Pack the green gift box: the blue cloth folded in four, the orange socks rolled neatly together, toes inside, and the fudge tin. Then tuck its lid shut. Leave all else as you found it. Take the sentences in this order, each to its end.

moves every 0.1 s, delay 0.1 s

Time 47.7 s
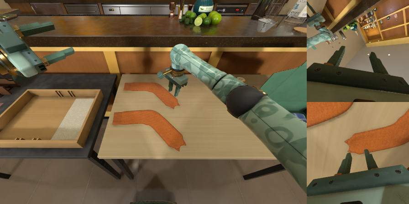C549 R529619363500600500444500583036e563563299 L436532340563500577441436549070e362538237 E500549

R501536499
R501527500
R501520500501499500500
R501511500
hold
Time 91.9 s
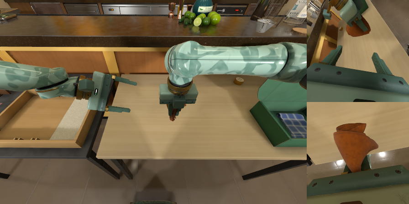C549 R519591314501600500600499499015e590533297 L482574320585548521475573436085e385509274 E500549

B503463500
B503455500
B503447500
B504442500
B505437501
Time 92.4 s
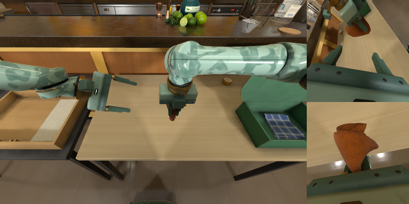C549 R519591314501600500600499499015e590533298 L482574320585548521475573436085e385509275 E500549

B505435500
B504432500
B504431500
B505430500
B505434500
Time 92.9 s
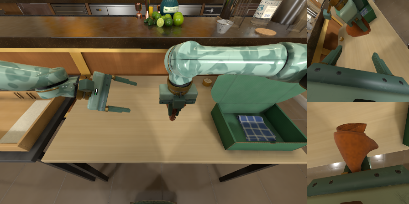C549 R519591314500600500600500499015e589533298 L482574320585548521475573436085e384509275 E500549

B504437501
B504442501
B504447500
B503454500
B502462500
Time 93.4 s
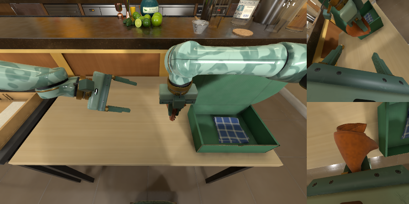C549 R519591314500600500600500499015e587533297 L482574320585549521475573436085e382509274 E500549

B502470500
B502479500
B501489500
hold
L498499499
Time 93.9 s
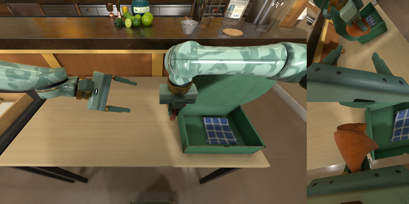C549 R519591314500600500600500499015e590533297 L482574320585548521475573436085e385509274 E500549

hold
hold
hold
hold
hold
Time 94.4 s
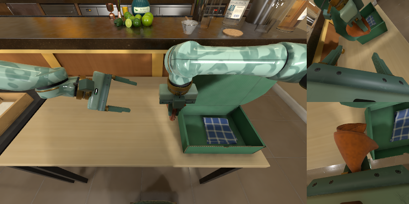C549 R519591314500600500600500499015e590533297 L482574320585548521475573436085e385509274 E500549

R513503502500501507500
R525508505500501515500
R532511506500501518500
R531512506500501518500
R528515504500501518500
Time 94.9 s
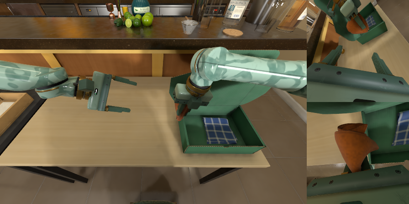C549 R531595316477597500597523498015e609544286 L482574320585548521475573436085e384509274 E500549

R526519503500501518500
R524522501500500518500
R521524500500500517500
R519527499500501512500
R518530499500501507500
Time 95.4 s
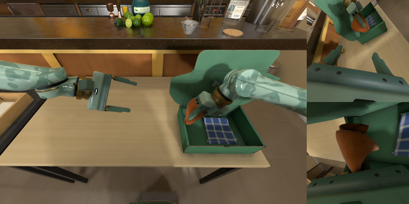C549 R545609317450586501586550498014e624555267 L482574320585548521475573436085e384509274 E500549

R516531500
R514530500500500502500
R512526499
R511523499
R510519500
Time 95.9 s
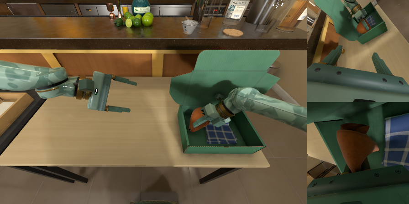C549 R551623317448585501585552498014e625561262 L482574320585548521475573436085e384509274 E500549

R510516500500500500531
R507510499
hold
hold
hold
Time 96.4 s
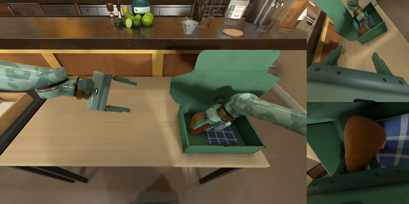C549 R554628317448585501585552498045e626562261 L482574320585548521475573436085e385509274 E500549

hold
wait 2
R510483499
R521465499
R525457500
R523456500
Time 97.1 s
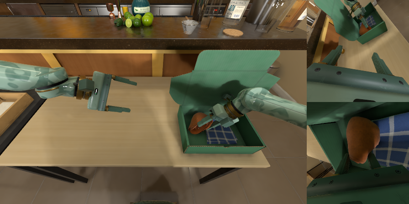C549 R562614316448585501585552498045e629556257 L482574320585548521475573436085e384509275 E500549

R520455500
R518454499500498499497
R516455496502493495497
R514457491504486490500
R514463482505480485500
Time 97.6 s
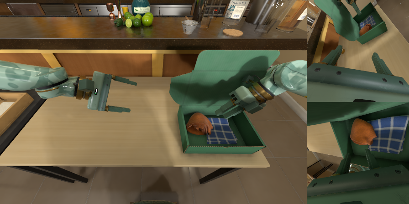C549 R570593314454589499588546508042e633546253 L482574320585548521475573436085e384509274 E500549

R515468473506476481495
R514475466507474480500
R513479462507474480500
R513482461506474480500
R513484464506476481500
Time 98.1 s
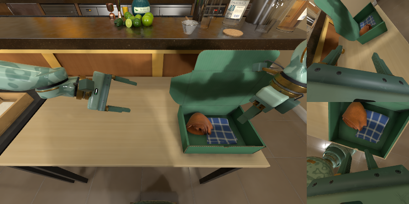C549 R577580297489599498585510552037e635539249 L482574320585548521475573436085e385509274 E500549

R508490477504485488500
R503496491501494495497
hold
hold
hold
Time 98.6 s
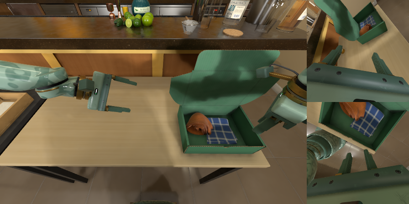C549 R579577291500600500577500563034e635538247 L482574320585548521475573436085e385509274 E500549

hold
hold
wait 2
R501499499
hold
hold
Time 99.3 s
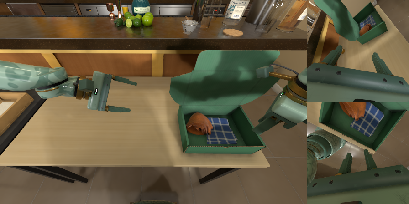C549 R579577291500600500577500563034e635538247 L482574320585548521475573436085e385509274 E500549

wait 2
L500499499497499499500
L501497499493496496500
L502495499489493493500
L502493498484491491500
L502490499479490488500
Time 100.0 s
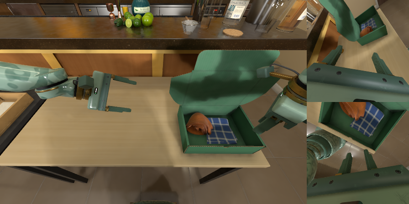C549 R579577291500600500577500563034e635538247 L483572320587544522487563423085e383511274 E500549

L502488500474487485500
L501486501469485482500
L500483502464484479500
L498480504460484476500
L496478507457483473500
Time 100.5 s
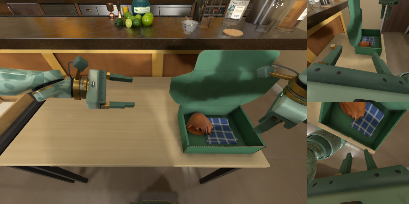C549 R579577291500600500577500563034e635538247 L483565320593529525522513403085e379517271 E500549

L492476510453483470500
L487475513450483466500
L481474517447483462500
L475476520446484458500e486518484
L467477523445485454500e487517482
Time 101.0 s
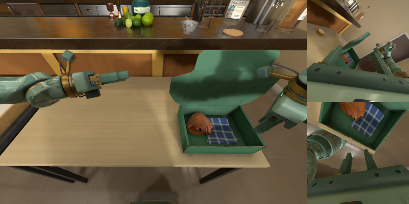C549 R579577291500600500577500563034e635538247 L477552327591501541525419447085e372526264 E500549

L460481526445485451500e488519480
L453486527446486447500e488517479
L445491526448486442500e489516477
L439499525451486439500e489516475
L433505522454485437500
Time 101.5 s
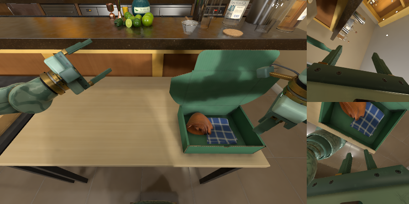C549 R579577291500600500577500563034e635538247 L453545341564481574438430536085e366535253 E500549

L430513516458484435500
L428520511462482433500
L428526504467480432500
L428532497472477432500
L431536489476474433500
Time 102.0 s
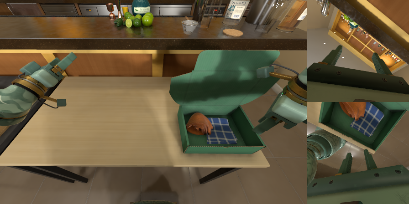C549 R579577291500600500577500563034e635538247 L416555348518496598422560517085e362540238 E500549

L435538481479472435500
L442539475483471439500
L449539470487469443500
L456537465490467446500
Re500500501 L463535462491466449500e501494477
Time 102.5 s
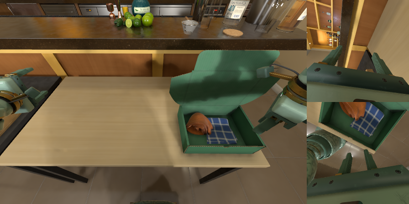C549 R579577291500600500577500563034e635538247 L384576336480532592528592474085e361540223 E500549

L469532461493466454500e502492480
L475529460494466459500e503492482
L481525461495468464500e503493482
L486521464495470468500e503493485
L490517467496472473500e503494487
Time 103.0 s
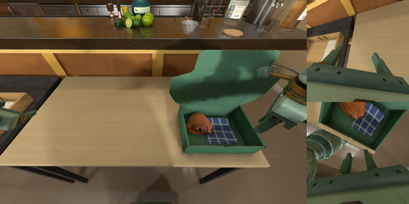C549 R579577291500600500577500563034e635537247 L370592314468567567593534511085e362536212 E500549

L494514470497475477500e503494488
L496511474497478481500e502494488
L497508478497481484500e502494492
L498506483498485488500
L499504487499489491500
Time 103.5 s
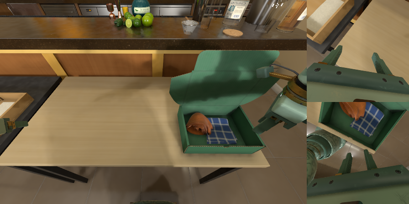C549 R579578291500600500577500563034e635538247 L367598301470580551589504546085e364533207 E500549

L500503491499493495500
L500501496499497498500
hold
hold
L500500500500500500500
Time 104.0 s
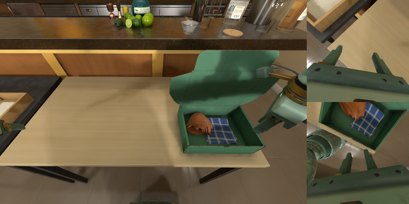C549 R579578291500600500577500563034e635538247 L367599299471583548586500552085e364533206 E500549

hold
B500500498
B500500491
B501500480
R500500500 B501501469
L501499500 B501502460
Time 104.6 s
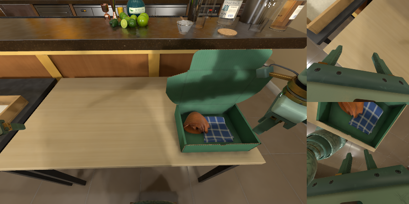C549 R579578291500600500577500563034e635538247 L367599299471583548586500552085e364533206 E500549

B501502450
B501502442
B501502435
B502502429
B502503423
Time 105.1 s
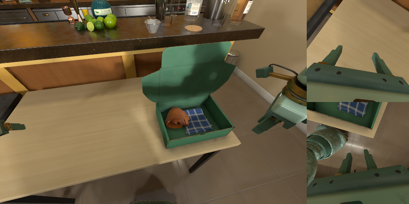C549 R579578291500600500577500563034e635538248 L367599299471583548586500552085e364533206 E500549

B502503420
B502503418
B502503420
B502502419
B502502423
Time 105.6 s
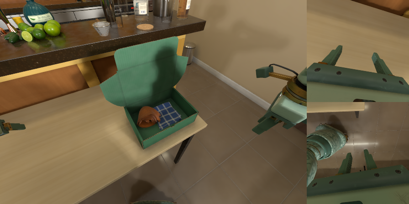C549 R579578291500600500577500563034e635538247 L367599299471583548586500552085e364533206 E500549

B502503426
B501503431
B501502438
B501501447
B501501455
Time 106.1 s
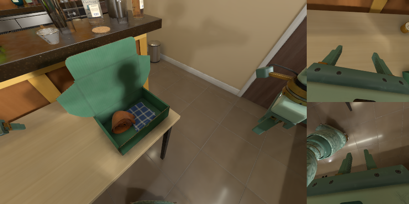C549 R579578291500600500577500563034e634538250 L367599299471583548586500552085e364533204 E500549

B501502465
B501501475
B500500485
hold
hold
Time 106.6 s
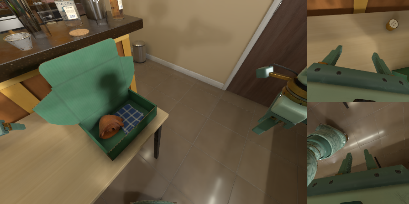C549 R579578291500600500577500563034e635538247 L367599299471583548586500552085e364533206 E500549

hold
hold
hold
hold
hold
L498508520
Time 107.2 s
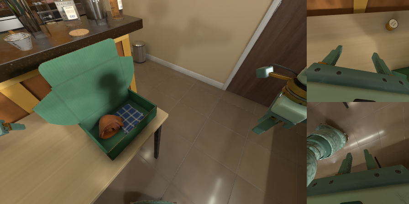C549 R579578291500600500577500563034e635538248 L367599299471582548586500552085e364533206 E500549

L497515541
L498519552
L499518551
L502516549
L505514550
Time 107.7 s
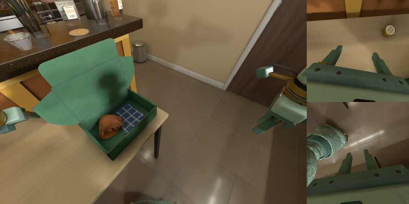C549 R579578291500600500577500563034e635538247 L366607321471583548586501551085e361540232 E500549

L508513552
L510512551
L514510550501500499500e515510549
L518508549
L522504548
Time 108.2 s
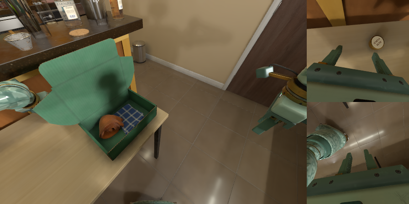C549 R579578291500600500577500563034e635538248 L372613348471583548586500552085e368546258 E500549

L524503543
L516501527
hold
hold
hold
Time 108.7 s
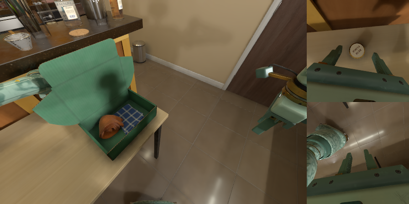C549 R579578291500600500577500563034e635538248 L379615363471583548586500551085e375549269 E500549

hold
hold
L501499500
L501499501
hold
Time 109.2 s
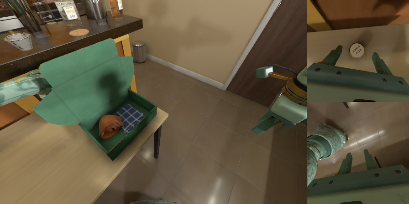C549 R579578291500600500577500563034e635538248 L380615363471582549586500551085e375549270 E500549

L500500500
hold
hold
L496513505
L493525510
L493527510
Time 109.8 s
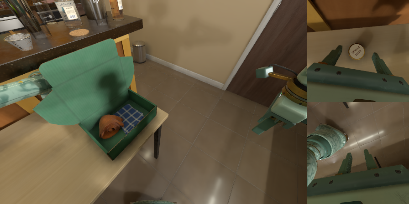C549 R579578291500600500577500563034e635538248 L378620365471582549586500551085e377552272 E500549

L496523506500500500500
L498519503
L498516502
L499510501
hold
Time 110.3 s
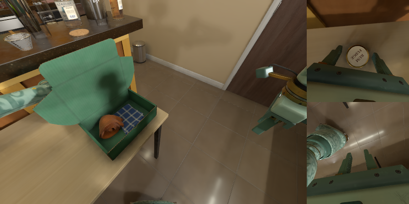C549 R579578291500600500577500563034e635538247 L376630368471582549586500551085e381557275 E500549

hold
hold
L500499500500500500460
L500499500500500500460
L500499499500500500460
L500500499500500500490
